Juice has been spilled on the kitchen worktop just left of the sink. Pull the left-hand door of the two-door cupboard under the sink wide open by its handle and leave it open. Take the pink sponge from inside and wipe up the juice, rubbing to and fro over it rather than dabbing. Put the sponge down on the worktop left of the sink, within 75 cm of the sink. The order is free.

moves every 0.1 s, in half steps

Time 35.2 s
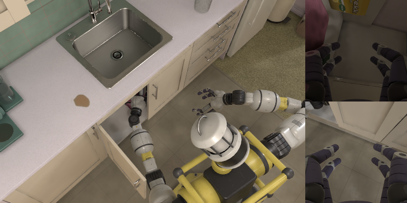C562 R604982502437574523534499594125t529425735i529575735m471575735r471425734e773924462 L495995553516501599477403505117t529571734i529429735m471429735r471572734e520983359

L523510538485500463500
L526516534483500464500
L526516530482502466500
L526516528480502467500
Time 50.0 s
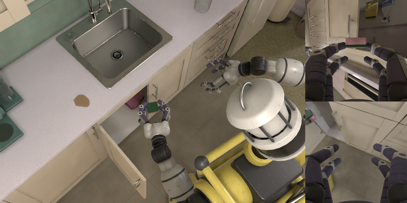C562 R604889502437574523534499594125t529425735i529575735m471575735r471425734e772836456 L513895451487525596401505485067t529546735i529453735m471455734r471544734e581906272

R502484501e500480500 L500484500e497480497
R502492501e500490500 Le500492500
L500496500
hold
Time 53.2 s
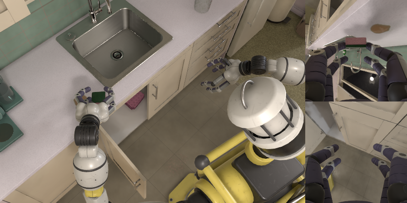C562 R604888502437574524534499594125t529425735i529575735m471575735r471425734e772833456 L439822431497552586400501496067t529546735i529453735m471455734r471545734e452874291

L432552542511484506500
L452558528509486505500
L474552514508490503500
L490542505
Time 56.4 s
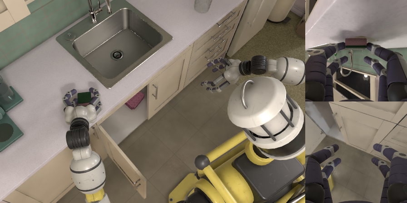C562 R604887502436573524534499594125t529425735i529575735m471575735r471425734e772833456 L419837436489547588401499488070t529546735i529451735m471455734r471545734e458880284

L441504492
L421504490
L427506492
R500500500 L446506496
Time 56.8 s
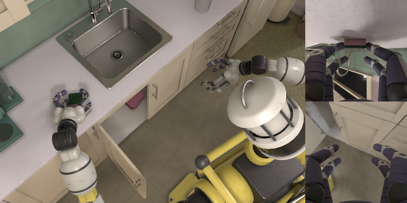C562 R604887502436573524534499594125t529425735i529575735m471575735r471425734e772833456 L406837434491547588401500489070t529545735i529449735m471455734r471545734e454877283

L487506519
L526506541
L565506550
L590506546
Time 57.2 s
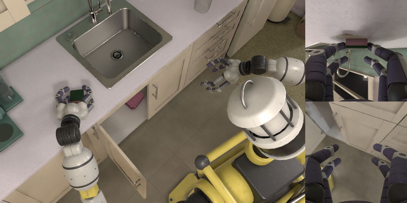C562 R604888502437574524534499594125t529425735i529575735m471575735r471425734e772833456 L412837441490547588401499489070t529549735i529453734m471455734r471545734e454877287

R500500500 L589506531t500496499
L568506517
L524504504
R500500500 L485504499
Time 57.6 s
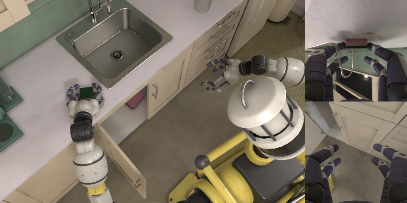C562 R604887502436574524534499594125t529425735i529575735m471575735r471425734e772833456 L422837444488547587401498488070t529548735i529452735m471455734r471545734e458880290

L449506495
L422504492
L411504488
L409504487
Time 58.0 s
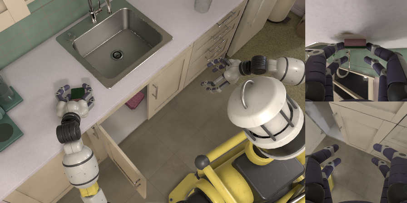C562 R604887502436573524534499594125t529425735i529575735m471575735r471425734e772833456 L408837443490547588401500489071t529546734i529449735m471455734r471545734e454876289

R500500500 L429506490
L451506489
L488506475
L518506455
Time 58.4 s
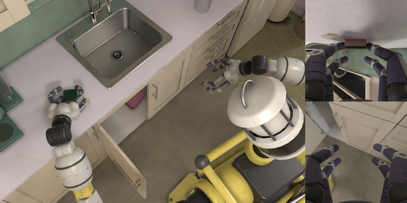C562 R604888502436574524534499594125t529425735i529575735m471575735r471425734e772833456 L400837440491547588401500489071t529546735i529450735m471455734r471545734e451874287

L549506445
L567506447
L581506461
L590506474
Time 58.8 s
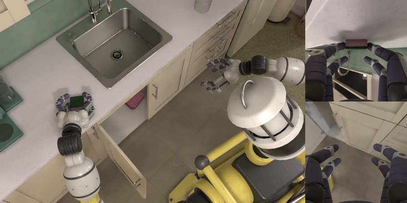C562 R604887502436573523534499594125t529425735i529575735m471575735r471425734e772833456 L414837429488546588401498488071t529549735i529452735m471455734r471545734e456879277

L585506492
L575506505
L556506509
L536506506
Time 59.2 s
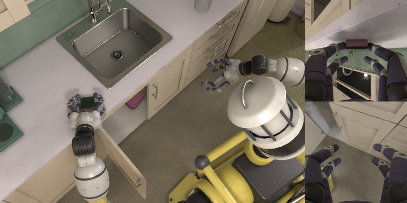C562 R604887502436574524534499594125t529425735i529575735m471575735r471425734e772833456 L426838429488547588401498487071t529550735i529453734m471455734r471545734e460882276

L506506502
L477506498
L443506495
L412504491
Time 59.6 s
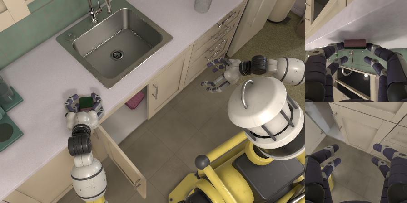C562 R604887502436573524534499594125t529425735i529575735m471575735r471425734e772833456 L420838429489547588401499489071t529546734i529449735m471455734r471545734e459881276

L393504486
L393504486
L410504498
L439506517
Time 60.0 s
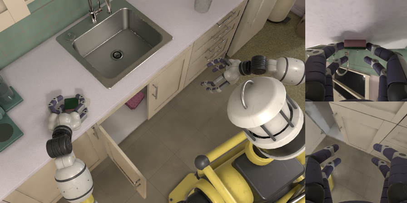C562 R604887502436574524534499594125t529425735i529575735m471575735r471425734e772833456 L401838427491547588400500490071t529545734i529449735m471455734r471545734e452875275

L461504533
L472504537
L484504526
hold
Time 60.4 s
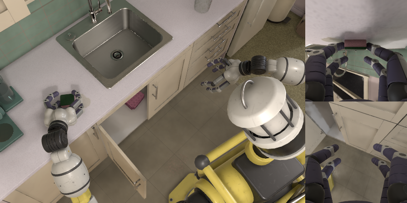C562 R604888502437574524534499594125t529425735i529575735m471575735r471425734e772833456 L397838433491547588401500490071t529546734i529450735m471455734r471545734e450873280

hold
hold
L499490497
L496478492
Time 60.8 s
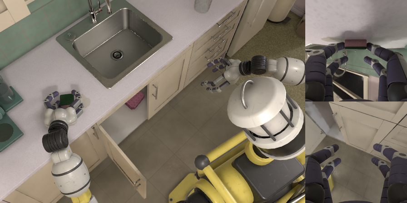C562 R604888502436574524534499594125t529425735i529575735m471575735r471425734e772833456 L396837433489547588401499489070t529547735i529451735m471455734r471545734e450873280

L491468478
L488470460
L484482448
L483498445
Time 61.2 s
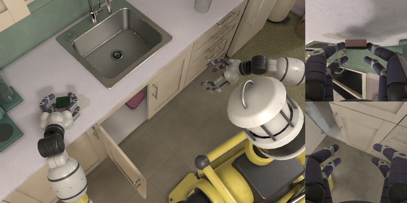C562 R604887502436573523534499594125t529425735i529575735m471575735r471425734e772833456 L394832424489547588401499488070t529547735i529451735m471455734r471545734e448871276

L487518457
L492528474
L496530488
L499524497
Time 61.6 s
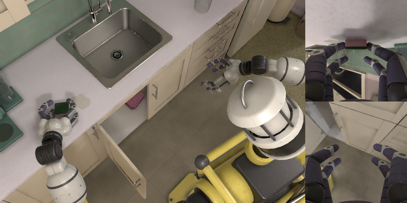C562 R604887502436573523534499594125t529425735i529575735m471575735r471425734e772833456 L392837419489547588401499489070t529547735i529452735m471455734r471545734e450873269

L500514500
hold
hold
hold
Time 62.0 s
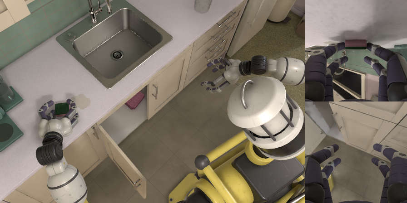C562 R604887502436573524534499594125t529425735i529575735m471575735r471425734e772833456 L392838419489547588401499489069t529547735i529452735m471455734r471545734e451873269

Lt500499500i500502500
Lt500501500i500500501
Lt500502500i500498500m500498500r500502500
Lt500504500i500496500m500495500r500505500
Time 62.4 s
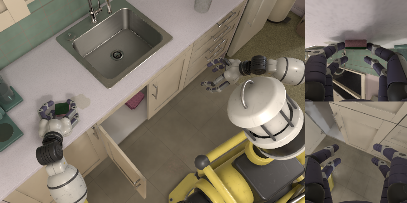C562 R604887502436574524534499594125t529425735i529575735m471575735r471425734e772833456 L392838419489547588401499488072t529548735i529450735m471455734r471545734e450873269

Lt500510500i500489499m500488500r500512500
Lt500521500i500478499m500477500r500523500
Li500483500
Lr500514500
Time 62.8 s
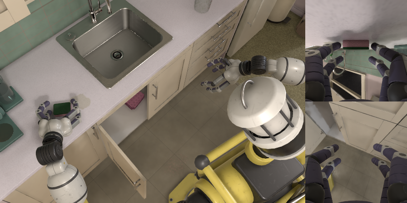C562 R604887502436574524534499594125t529425735i529575735m471575735r471425734e772833456 L392838419489547588401499488112t529568735i529431735m471433734r471567734e450873269

Lm500495500
hold
L501494498
L502482494
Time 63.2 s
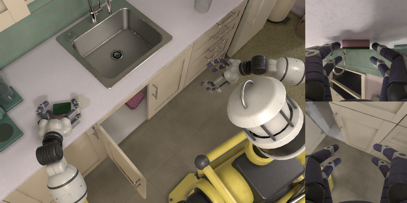C562 R604887502436574524534499594125t529425735i529575735m471575735r471425734e772833456 L392837419489547588401499488114t529570735i529430735m471431734r471569734e450873269

L502468488
L502458482
L505448472e482482496
L513436458e482480490
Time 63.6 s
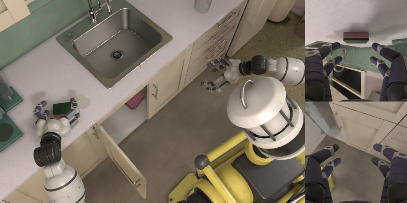C562 R604887502436574523534499594125t529425735i529575735m471575735r471425734e772833456 L393830415489547588401499488114t529570735i529430735m471431734r471569734e448870268

L523432445
L527432435
L529438434
L530444438
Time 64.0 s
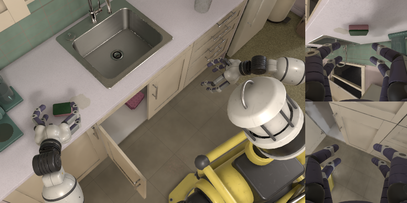C562 R604887502436573523534499594125t529425735i529575735m471575735r471425734e772833456 L398814401488547588401498487114t529570735i529430735m471431734r471570734e445866262

L527454446
L521464459
L512480477
L505492491
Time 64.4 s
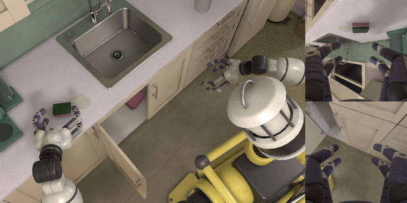C562 R604887502436573523534499594125t529425735i529575735m471575735r471425734e772833456 L402808394488547588401498488114t529570735i529430735m471431734r471570734e443864258

hold
hold
hold
hold
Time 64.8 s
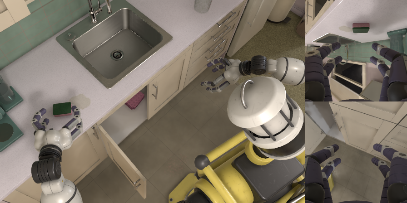C562 R604887502436574524534499594125t529425735i529575735m471575735r471425734e772833456 L402808394489547588401499488114t529570735i529430735m471431734r471570734e443863258

hold
hold
hold
hold
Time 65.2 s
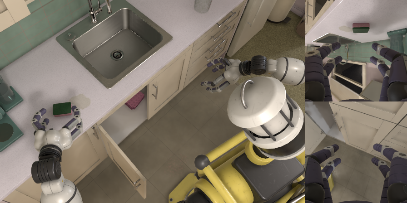C562 R604887502436574524534499594125t529425735i529575735m471575735r471425734e772833456 L402808394489547588401499488114t529570735i529430735m471431734r471570734e443863258

hold
hold
hold
hold
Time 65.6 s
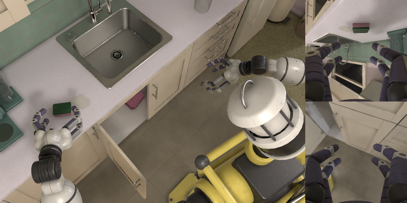C562 R604887502436574524534499594125t529425735i529575735m471575735r471425734e772833456 L402808394489547588401499488114t529570735i529430735m471431734r471570734e443863258

hold
hold
hold
hold
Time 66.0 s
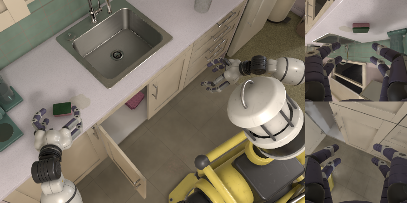C562 R604887502436574524534499594125t529425735i529575735m471575735r471425734e772833456 L402808394489547588401499488114t529570735i529430735m471431734r471570734e443863258

done
